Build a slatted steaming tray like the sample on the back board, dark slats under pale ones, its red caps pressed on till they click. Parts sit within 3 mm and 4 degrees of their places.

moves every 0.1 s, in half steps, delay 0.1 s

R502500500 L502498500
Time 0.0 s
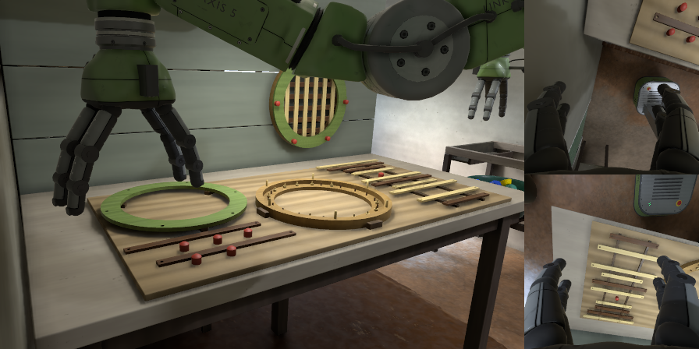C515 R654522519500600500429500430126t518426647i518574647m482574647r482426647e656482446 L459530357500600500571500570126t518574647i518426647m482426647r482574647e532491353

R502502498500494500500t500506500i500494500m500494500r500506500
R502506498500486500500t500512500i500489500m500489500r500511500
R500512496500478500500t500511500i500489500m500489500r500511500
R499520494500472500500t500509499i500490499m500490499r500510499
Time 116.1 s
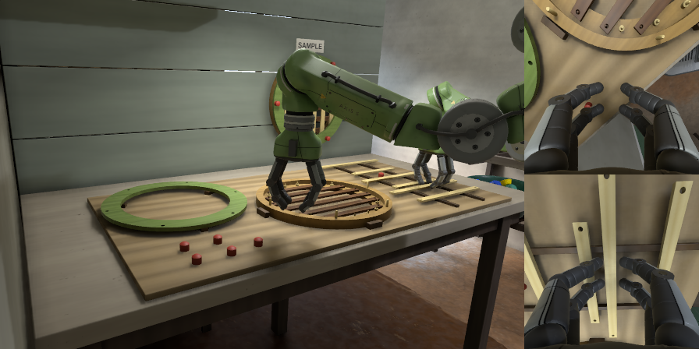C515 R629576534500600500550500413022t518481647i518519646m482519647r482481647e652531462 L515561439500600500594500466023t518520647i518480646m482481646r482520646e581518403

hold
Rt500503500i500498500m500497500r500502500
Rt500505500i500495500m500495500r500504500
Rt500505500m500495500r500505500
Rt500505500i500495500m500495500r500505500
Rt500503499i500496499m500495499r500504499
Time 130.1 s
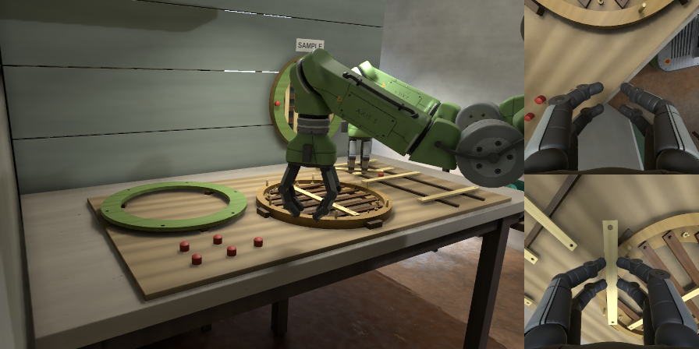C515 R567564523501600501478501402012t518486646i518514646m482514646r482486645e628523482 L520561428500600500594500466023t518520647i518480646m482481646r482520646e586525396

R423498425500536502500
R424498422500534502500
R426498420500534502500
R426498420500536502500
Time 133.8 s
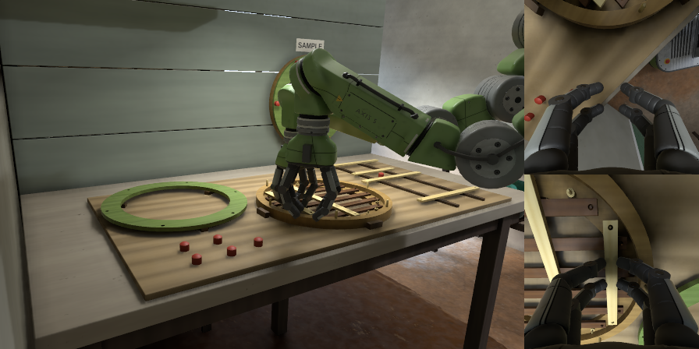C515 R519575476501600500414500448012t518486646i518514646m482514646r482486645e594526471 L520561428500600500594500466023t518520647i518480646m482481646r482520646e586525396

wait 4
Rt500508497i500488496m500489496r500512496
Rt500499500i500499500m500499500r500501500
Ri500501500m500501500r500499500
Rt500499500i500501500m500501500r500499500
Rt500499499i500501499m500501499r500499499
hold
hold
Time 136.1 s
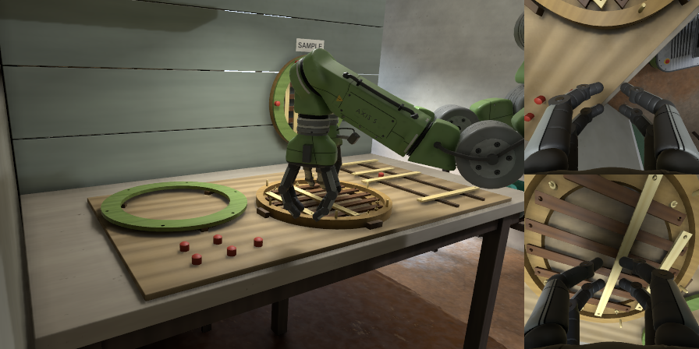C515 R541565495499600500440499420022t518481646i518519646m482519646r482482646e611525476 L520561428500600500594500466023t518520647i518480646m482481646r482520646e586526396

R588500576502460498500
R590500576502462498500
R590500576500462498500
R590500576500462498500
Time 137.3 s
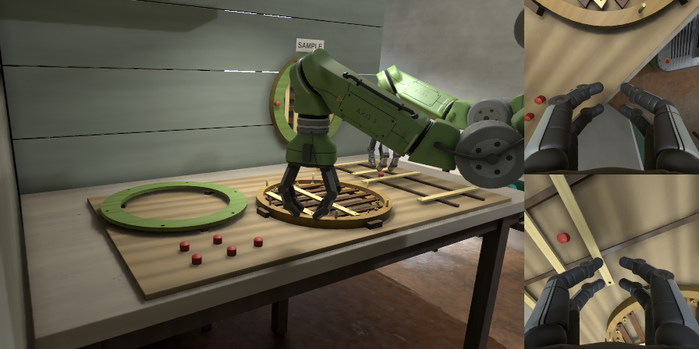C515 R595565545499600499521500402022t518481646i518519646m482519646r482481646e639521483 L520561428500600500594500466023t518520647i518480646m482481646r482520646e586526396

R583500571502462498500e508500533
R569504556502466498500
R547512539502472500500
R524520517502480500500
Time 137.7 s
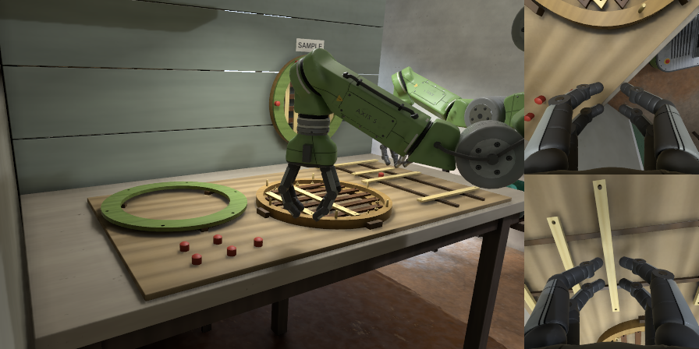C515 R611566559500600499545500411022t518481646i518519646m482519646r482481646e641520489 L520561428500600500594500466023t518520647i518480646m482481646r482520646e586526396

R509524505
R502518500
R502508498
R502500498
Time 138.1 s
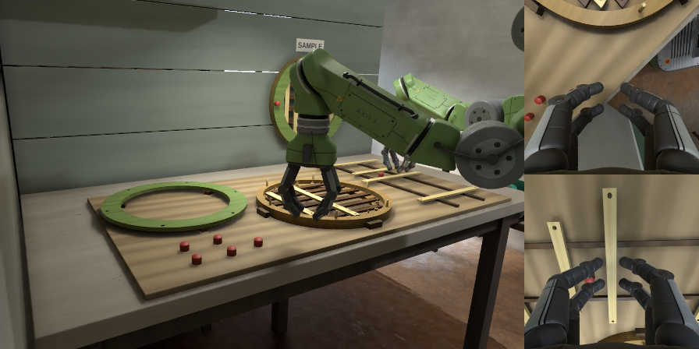C515 R613571561500600500551500414022t518481646i518519646m482519646r482481646e642522490 L520561428500600500594500466023t518520647i518480646m482481646r482520646e586526396

hold
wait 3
R500500496
hold
hold
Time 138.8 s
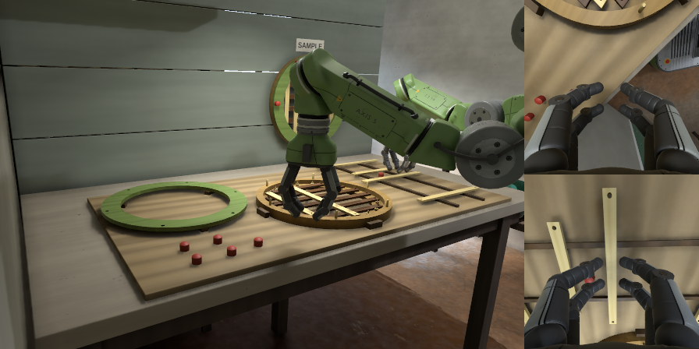C515 R613571560500600500551500414022t518481646i518519646m482519646r482481646e642522490 L520561428500600500594500466023t518520647i518480646m482481646r482520646e585526396

hold
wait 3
R502510500
R502520500
R504522500
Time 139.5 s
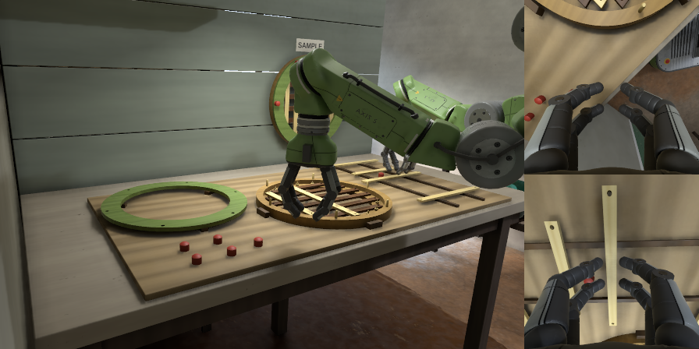C515 R612573560500600500551500414022t518481646i518519646m482519646r482481646e642523490 L520561428500600500594500466023t518520647i518480646m482481646r482520646e585526396

R502518498
R502510498
R502504498500500500500
hold
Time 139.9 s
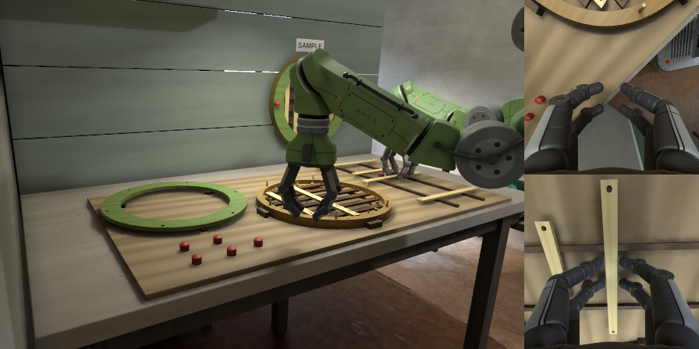C515 R613576561500600500551500414022t518481646i518519646m482519646r482481646e642525490 L520561428500600500594500466023t518520647i518480646m482481646r482520646e586526396

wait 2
Rt500504500i500496500m500495500r500504500
hold
Ri500496500
Rt500504500i500495500m500501500r500499500
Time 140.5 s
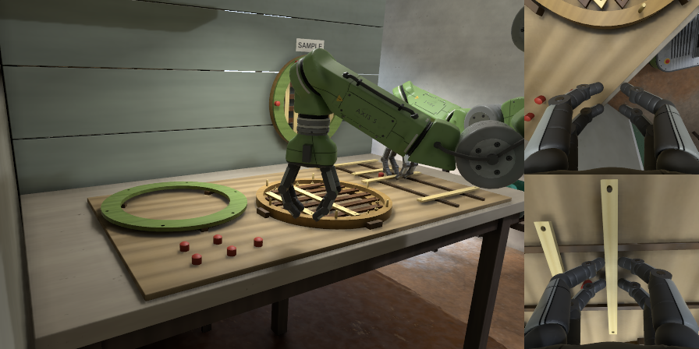C515 R613576561500600500551500414016t518484646i518516647m482516647r482484646e642525490 L520561428500600500594500466023t518520647i518480646m482481646r482520646e586526396

Rt500503499i500495498m500494498r500505498
Rt500509496i500486494m500484494r500515494
Rt500515493i500477489m500476489r500524490
Rt500516493i500477489m500477489r500524489
R502490498
R502474498
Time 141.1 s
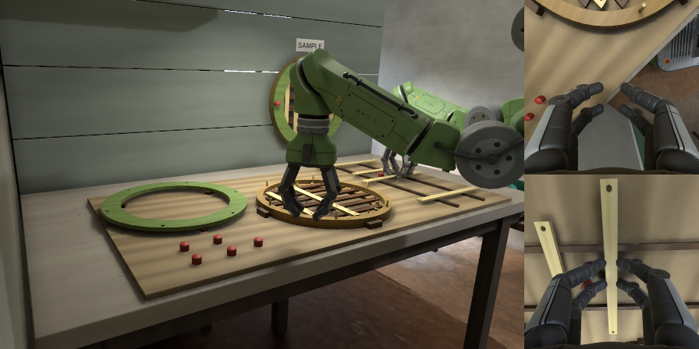C515 R613576561500600500551500414012t518486646i518514646m482514646r482486646e642525490 L520561428500600500594500466023t518520647i518480646m482481646r482520646e585526396

R500458496500504500500
R497444492500512500500
R488446483500522500500
R476462471500530500500
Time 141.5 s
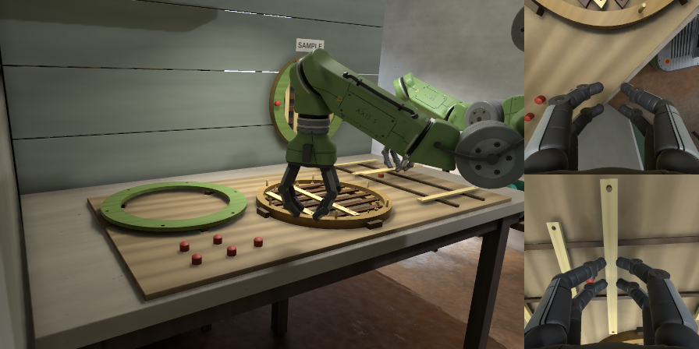C515 R612569560500600500547500412012t518486646i518514646m482514646r482486646e641521490 L520561428500600500594500466023t518520647i518480646m482481646r482520646e586526396

R465480456500536500500
R453492445498538500500
R449496440498538500500
R447498440500538500500
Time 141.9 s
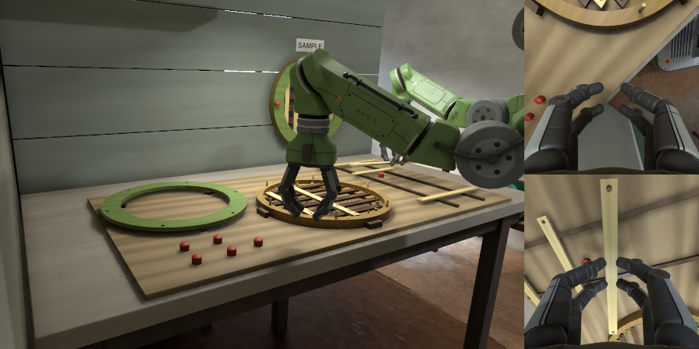C515 R605564552500600500524500403012t518486646i518514646m482514646r482486646e641521486 L520561428500600500594500466023t518520647i518480646m482481646r482520646e585526396

R447500440500538500500
R446500438498538500500
R448498438498538502500
R449498440500538502500e492504485
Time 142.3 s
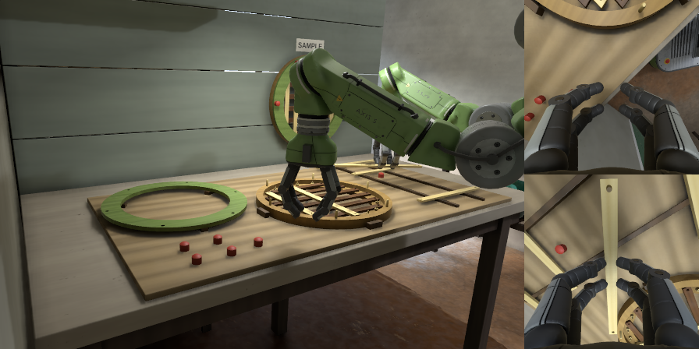C515 R593564539501600500496500400012t518486646i518514646m482514646r482486646e639524481 L520561428500600500594500466023t518520647i518480646m482481646r482520646e586526396

R447498440500538500500e490498487
R446498438498538500500e489496489
R446498438498538502500e487500491
R449498440498538502500e485500492
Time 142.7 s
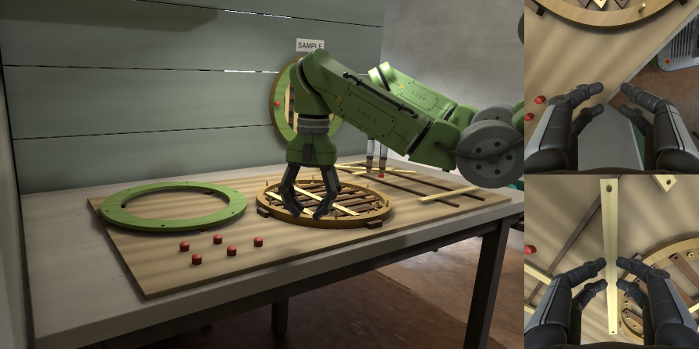C515 R582564526501600500468501405012t518486646i518514646m482514646r482486646e638524478 L520561428500600500594500466023t518520647i518480646m482481646r482520646e586525396

R449498440500538502500e481500494
R446498438500538500500e477498495
R446498438498538500500e475496495
R449498440498538502500e473494495
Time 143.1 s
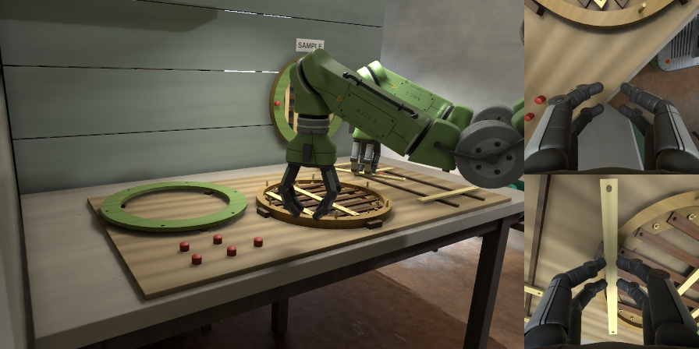C515 R570564513501600501443501418012t518486646i518514646m482514646r482486646e634524476 L520561428500600500594500466023t518520647i518480646m482481646r482520646e586526396

R451498443500538502500e475496495
R458498451500538502500e475498495
R469502461498534502500
R483512476498528502500
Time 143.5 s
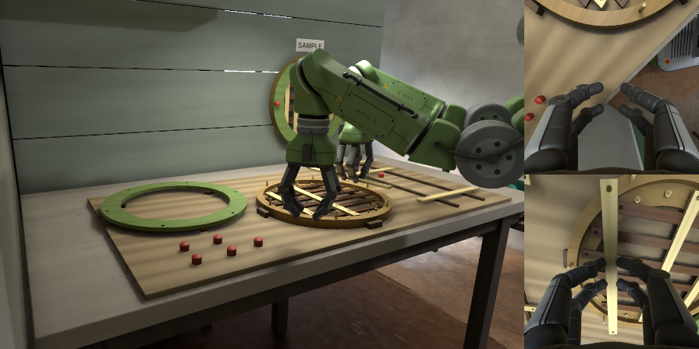C515 R560564501501600500423501436012t518486646i518514646m482514646r482486646e629523475 L520561428500600500594500466023t518520647i518480646m482481646r482520646e586526396

R493520489500518500500
R500522496
R502516500
hold
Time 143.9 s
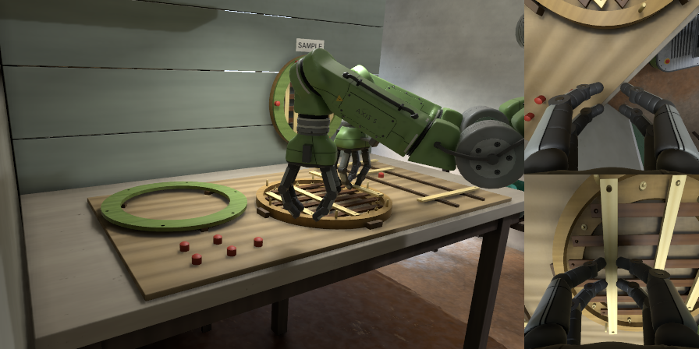C515 R557567498501600500414501448012t518486646i518514646m482514646r482486646e627526475 L520561428500600500594500466023t518520647i518480646m482481646r482520646e586526396

R502500498500500502500
R502498498
hold
hold
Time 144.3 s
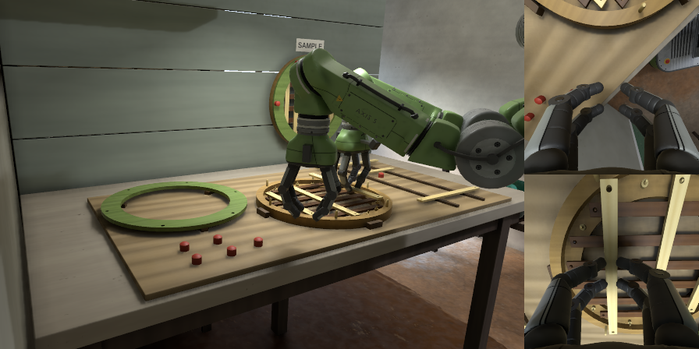C515 R557569498500600500415500448012t518486646i518514646m482514646r482486646e628527475 L520561428500600500594500466023t518520647i518480646m482481646r482520646e586526396

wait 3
R502508498
R500518498500502500500
R500516500
R502510500
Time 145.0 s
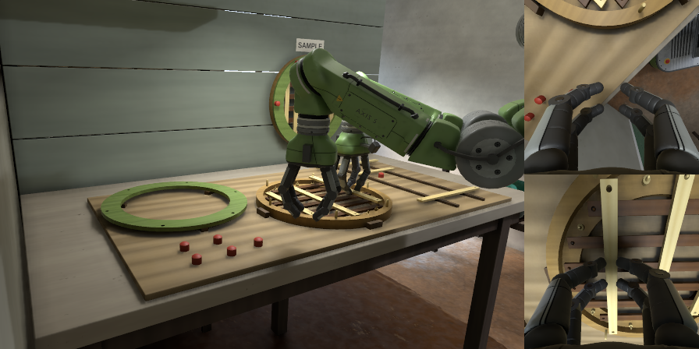C515 R557571498500600500414500449012t518486646i518514646m482514646r482486646e628528475 L520561428500600500594500466023t518520647i518480646m482481646r482520646e586526396

R502506500
R502508498
R502508498
R502508498
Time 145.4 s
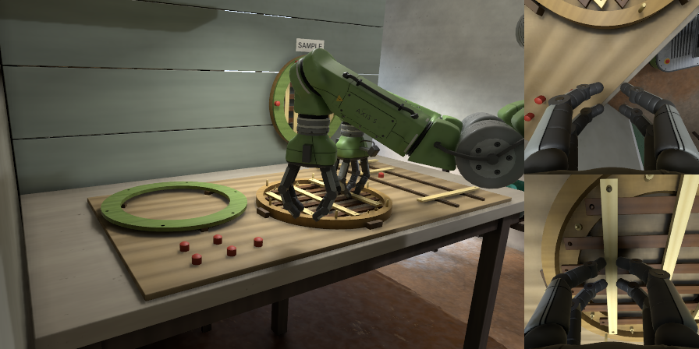C515 R557573498500600500414500449012t518486646i518514646m482514646r482486646e628530475 L520561428500600500594500466023t518520647i518480646m482481646r482520646e586526396

R502504498
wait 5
Rt500508497i500488496m500488496r500512496
Rt500499500i500499500m500499500r500501500
Ri500501500m500501500r500499500
Rt500499500i500501500m500501500r500499500
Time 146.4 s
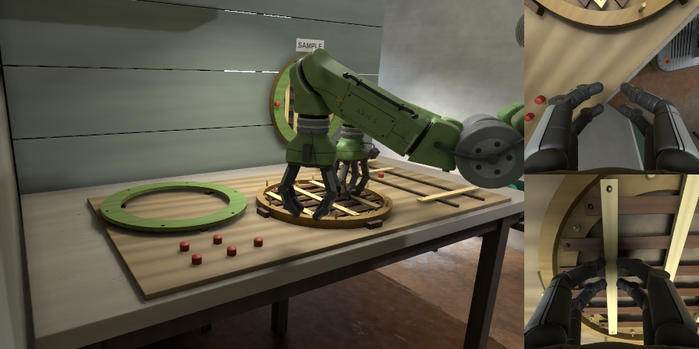C515 R557574498500600500414500449015t518484646i518515647m482515647r482484646e628530474 L520561428500600500594500466023t518520647i518480646m482481646r482520646e586526396

Rt500499499i500502499m500502499r500499499
hold
Rt500499500
hold
R502490498i500501500m500501500r500499500
R502476498i500501501m500502501r500499501
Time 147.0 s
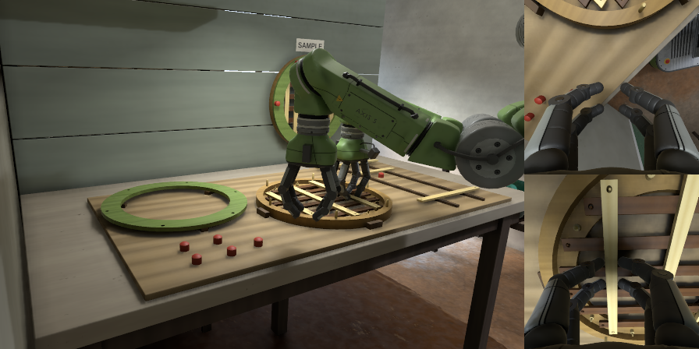C515 R557574498500600500414500449019t518482646i518517646m482517646r482483645e628530474 L520561428500600500594500466023t518520647i518480646m482481646r482520646e586526396

R502464502500496500500t500499501i500501501r500498501
R505456505500490500500i500501501
R512464517500482500500i500501500
R524480533500470500500
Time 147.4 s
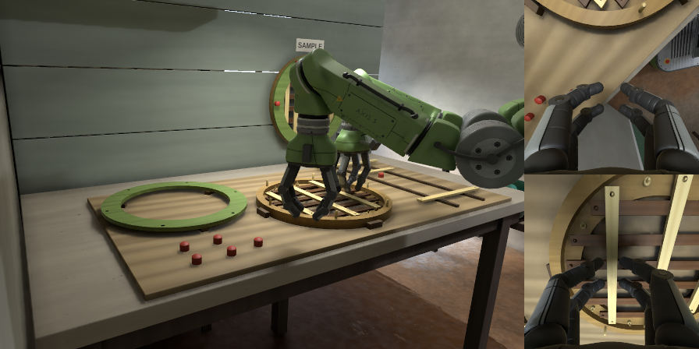C515 R557568499500600500416500446021t518481647i518519647m482519647r482481646e627527475 L520561428500600500594500466023t518520647i518480646m482481646r482520646e586526396

R534492552500464500500
R542498566500462500500
R545500573502462500500
R547500575502460500500
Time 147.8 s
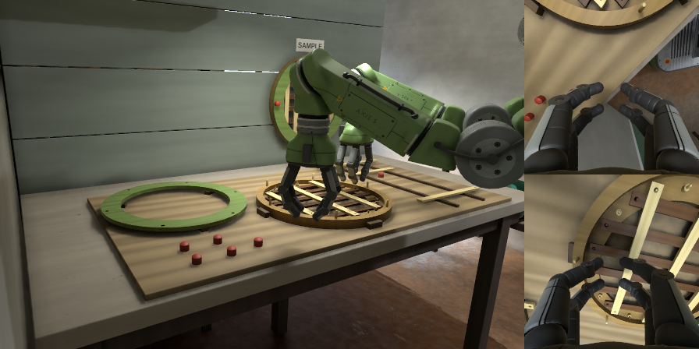C515 R563565509500600499431499427022t518481647i518519646m482519647r482481646e630524477 L520561428500600500594500466023t518520647i518480646m482481646r482520646e586526396

R545498575502460500500
R545498573500462500500
R547498575502462500500
R547498575502462500500
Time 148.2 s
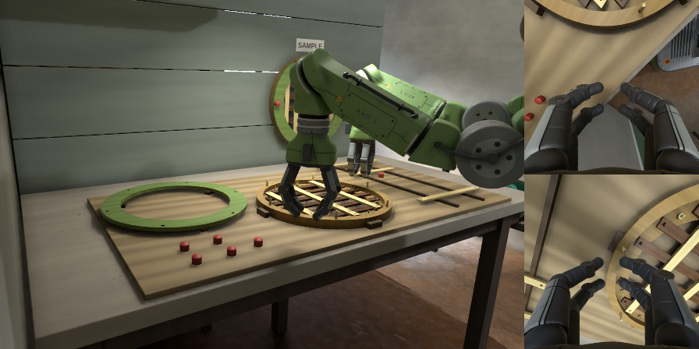C515 R572566526499600499455499411022t518481647i518519646m482519647r482481646e633521481 L520561428500600500594500466023t518520647i518480646m482481646r482520646e586526396

R547496575502460500500
R547498573502460498500
R547498573502462498500
R545498573502462500500
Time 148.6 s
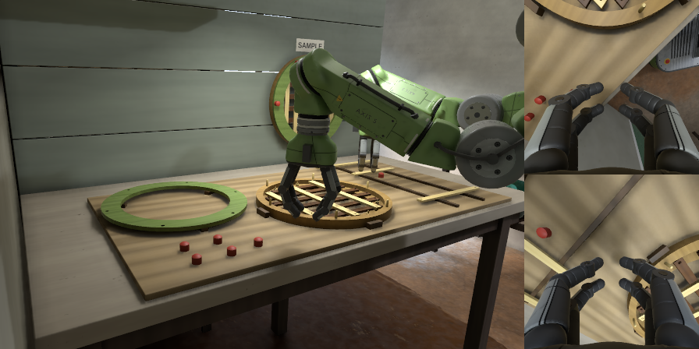C515 R582566542500600499482499402022t518481647i518519646m482519647r482481646e633518487 L520561428500600500594500466023t518520647i518480646m482481646r482520646e586526396

R545498573502462500500
R547498573502462500500
R547498575502462500500
R547496575502460500500
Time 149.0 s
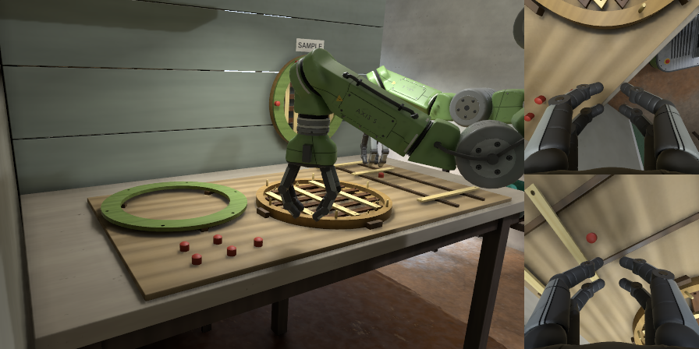C515 R591566559500600499510499401022t518481647i518519646m482519647r482481646e633515495 L520561428500600500594500466023t518520647i518480646m482481646r482520646e586526396

R544496569502460500500
R539498560502462500500
R530504547502466500500
R517512526502474500500
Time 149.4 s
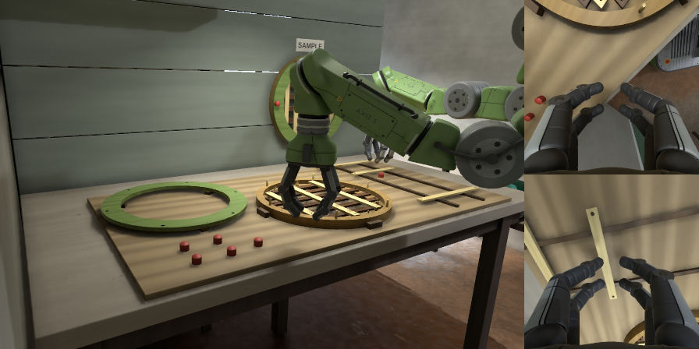C515 R600566574500600499538499408022t518481647i518519646m482519647r482481646e633511505 L520561428500600500594500466023t518520647i518480646m482481646r482520646e586526396

R509520511502484502500
R504524502
R502518498500498500500
hold
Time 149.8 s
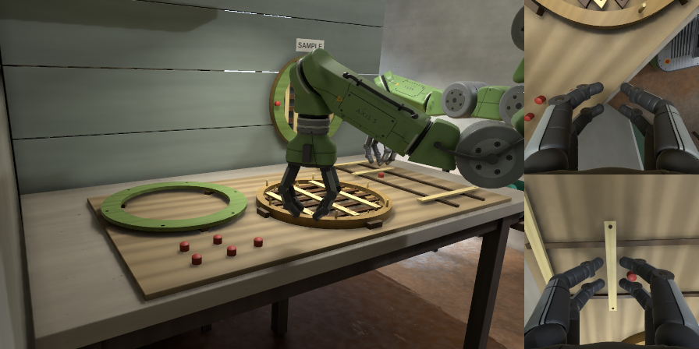C515 R602570578500600500550500414022t518481647i518519646m482519647r482481646e633512508 L520561428500600500594500466023t518520647i518480646m482481646r482520646e586526396

hold
hold
hold
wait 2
R502510498
